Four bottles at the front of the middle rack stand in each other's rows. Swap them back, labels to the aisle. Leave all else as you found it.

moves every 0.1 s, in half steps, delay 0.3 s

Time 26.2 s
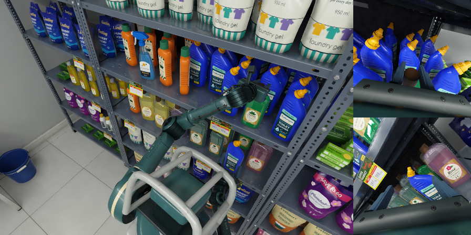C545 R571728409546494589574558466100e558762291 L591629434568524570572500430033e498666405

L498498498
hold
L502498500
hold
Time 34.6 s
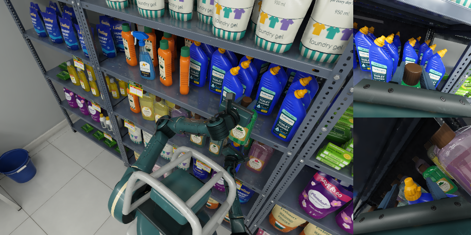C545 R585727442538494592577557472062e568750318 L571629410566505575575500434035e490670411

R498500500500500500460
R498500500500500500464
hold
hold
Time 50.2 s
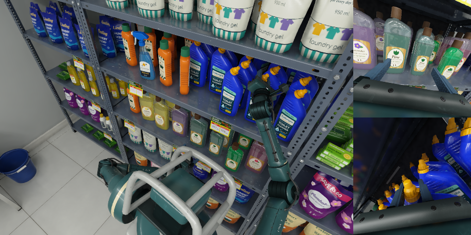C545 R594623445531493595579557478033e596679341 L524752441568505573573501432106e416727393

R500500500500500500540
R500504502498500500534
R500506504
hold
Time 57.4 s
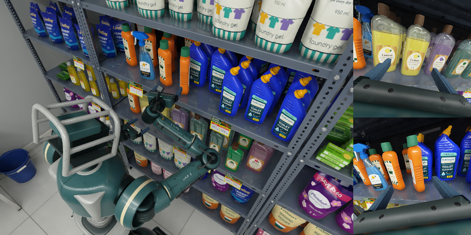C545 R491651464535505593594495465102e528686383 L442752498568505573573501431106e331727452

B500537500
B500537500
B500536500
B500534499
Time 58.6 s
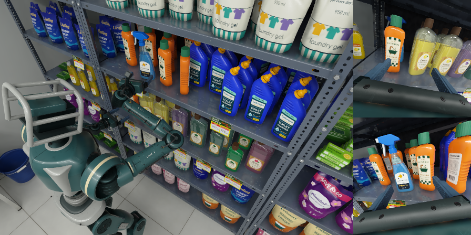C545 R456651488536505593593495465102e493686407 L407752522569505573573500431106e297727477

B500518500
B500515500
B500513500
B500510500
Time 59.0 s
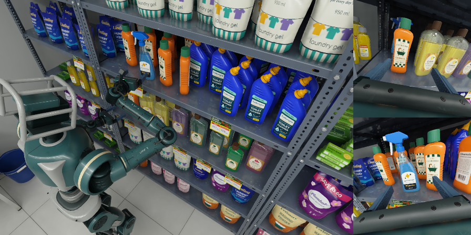C545 R449651493536505593593495465102e486686412 L400752527569505572573501431106e290727481

B500508500
B500506500
B500504500
hold
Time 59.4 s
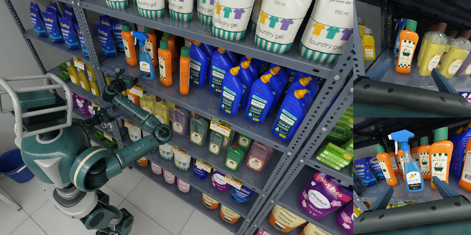C545 R445651496536505593593495465102e483686414 L396752530569505573573500431106e286727484

hold
hold
hold
hold
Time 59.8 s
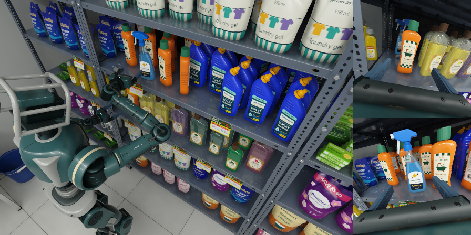C545 R444651496536505593593495465102e482686415 L395752531569505573573500431106e286727484

R504498521500504500500
R507494543500508500500
R518496562500508500500
R527498569500506500500
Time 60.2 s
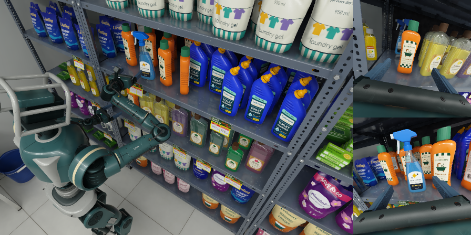C545 R444651498537505593593495464102e481686415 L395752531569505573573501431106e286727484

R528500559
R521500545
R512500523
hold
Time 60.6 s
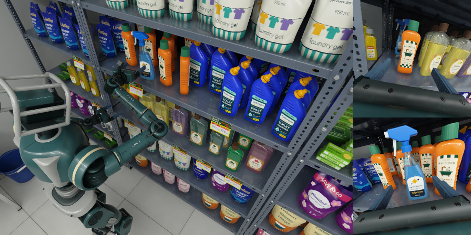C545 R449650511541505591591495459102e478684420 L395752531569505573573501431106e286727484

hold
hold
hold
hold
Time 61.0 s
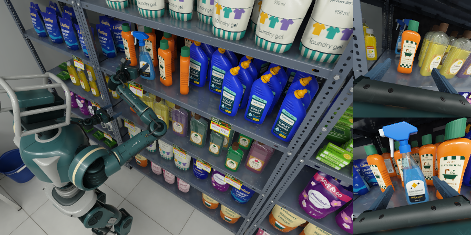C545 R451650513541505591591494460102e478685420 L395752531569505573573501431106e286727484

R508498519500498500500
R520496540500496500500
R526498557500494500500
R528498561
R527498563
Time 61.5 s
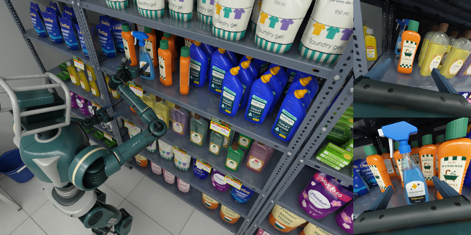C545 R453650517539505592592495461102e477684421 L395752531569505573573501431106e286727484

R525500565500498500500
R522502559
R517502546
R507500525
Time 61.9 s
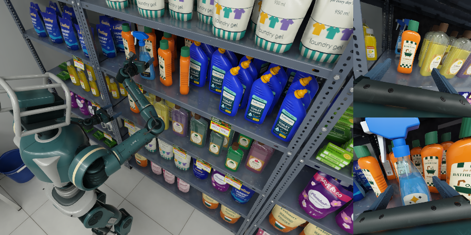C545 R459649530538505593593494463102e474683424 L395752531569505573573501431106e286727484

hold
hold
R500500500500500500460
R502500500500500500460
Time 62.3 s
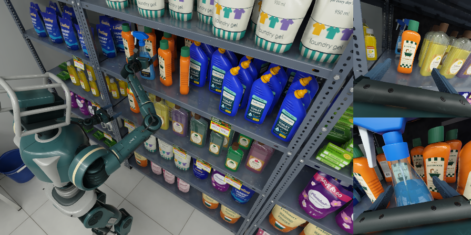C545 R461649536537506593593494463102e471682426 L395752531569505573573501431106e286727484

R500500500500500500460
R500500500500500500460
R500500500500500500460
R500500500500500500460
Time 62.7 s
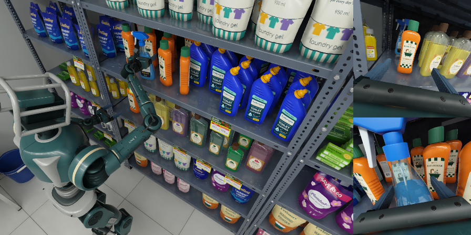C545 R461649536537505593593494463083e471682426 L395752531569505573573501431106e286727484

R500500500500500500490
R500500500500500500490
R500500500500500500490
R500500500500500500490
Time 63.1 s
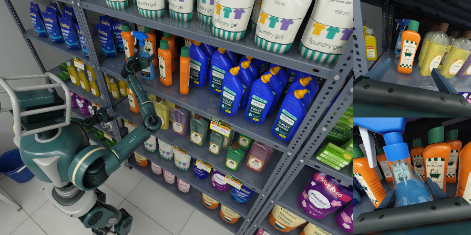C545 R461649536537505593593494463070e471682426 L395752531569505573573501431106e286727484

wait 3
R502488500
R500478498
R497474494502500500500
R492480485
R487486472
R482490460
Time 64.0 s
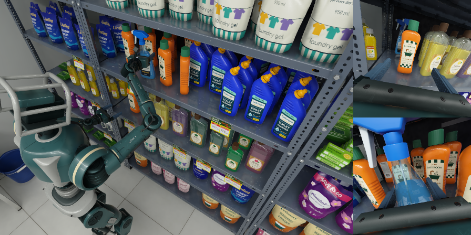C545 R461647536537505593593495463070e471680426 L395752531569505573573501431106e286727484

R474496445
R467498432
R462496426
R458496419e513508487
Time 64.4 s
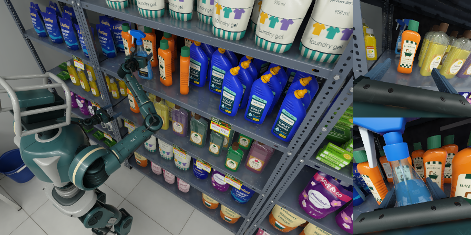C545 R457645529537505593593495463070e474681424 L395752531569505572573501431106e286727484

R457496417e511508489
R456496419e509500491
R461496430e507494493
R468498442e502492496
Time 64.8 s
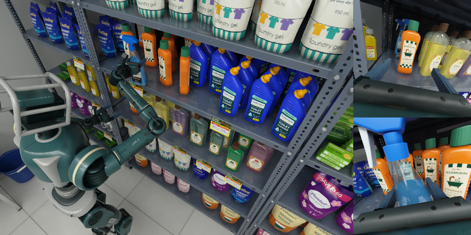C545 R448646513537505593593495463070e477682420 L395752531569505572573501431106e286727484

R476500459
R483496470
R490496483
hold
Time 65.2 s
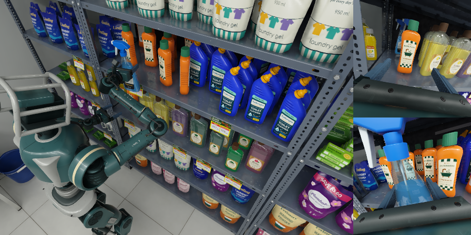C545 R441646501537505593593495463070e478681419 L395752531569505572573500431106e286727484

hold
hold
R502514496500502500500
R507532493500504500500
R513554491500506500500
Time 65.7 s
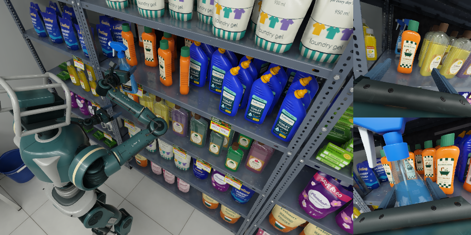C545 R440645499537505593593495463070e478681419 L395752531569505573573501431106e286727484

R517568488500510500500
R520586486498512500500
R522596482498512500500
R524606482498512500500
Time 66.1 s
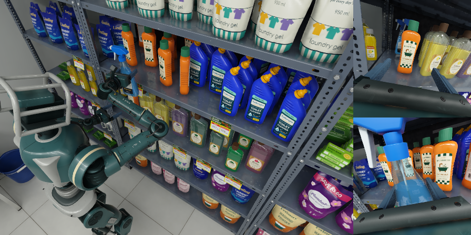C545 R442654497540505591592495460070e480687417 L395752531569505573573501431106e286727484

R524608480500512500500
R524608482500512502500
R524606480500514502500
R524606480500514500500
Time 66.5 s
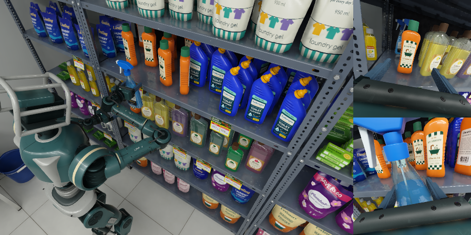C545 R446675494548505588588494452070e483698412 L395752531569505572573501431106e286727484

R524606480498514500500
R524606482498514502500
R524604482500514502500
R522606482500512500500
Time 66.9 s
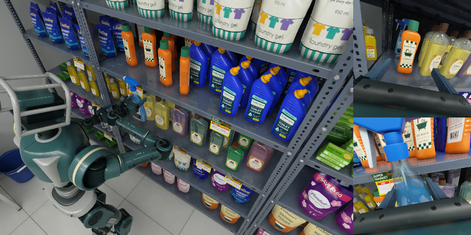C545 R452698490556505583583495445070e484710405 L395752531569505572573501431106e286727484

R524608482500512500500
R522602482498512500500
R522600482498514500500
R518584484500512500500
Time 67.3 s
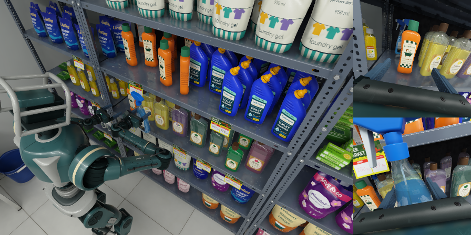C545 R457720487563505578578495437070e482721399 L395752531569505573573501431106e286727484

R513570487500508502500
R509550491500506502500
R507534493
R504518496498502500500
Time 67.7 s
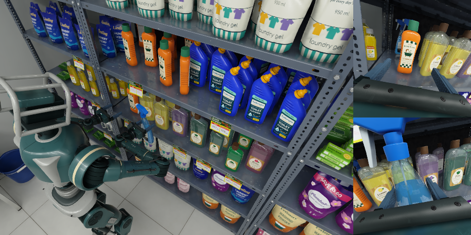C545 R461740484569505572572495431070e479729395 L395752531569505573573501431106e286727484

hold
hold
hold
hold
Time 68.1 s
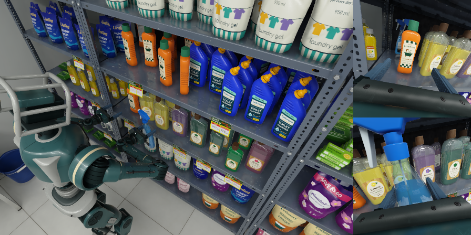C545 R463747482571505570571495429070e478731394 L395752531569505573573501431106e286727484

L507500513
L513500530
L523500549
L530500559498498500500
L538500560
